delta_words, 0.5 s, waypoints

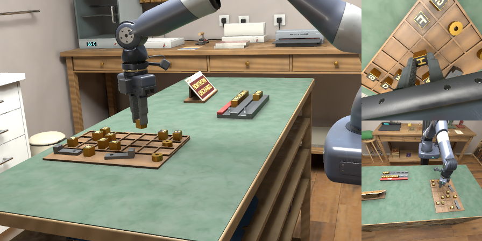R -127 309 1170, 1 100 0, 65 -1 -76, 23. Base. Camera 1243, -2 26 96, 100 6 0

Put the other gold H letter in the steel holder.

R right 135 up 4 away 135 ccw 10 close 23 B500500500
